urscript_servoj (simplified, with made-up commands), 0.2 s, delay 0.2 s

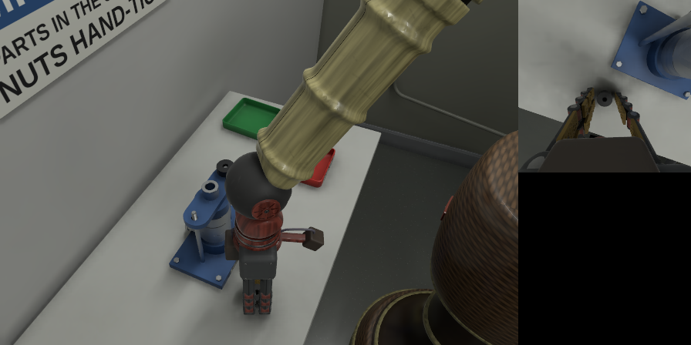R joints -48 23 37 86 0 33 12, 416 429 23, 1 1 -100, 59 -81 0, 43. Torso joints 261. Camera 229 692 670, 39 -56 -73, -82 -57 0
servoj([-0.8386, 0.4022, 0.6476, 1.4970, -0.0023, 0.5804, 0.2150])
rq_move(172)
set_torso([0.261])

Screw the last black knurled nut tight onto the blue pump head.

servoj([-0.8343, 0.4029, 0.6456, 1.4949, 0.0132, 0.5833, 0.1979])
rq_move(209)
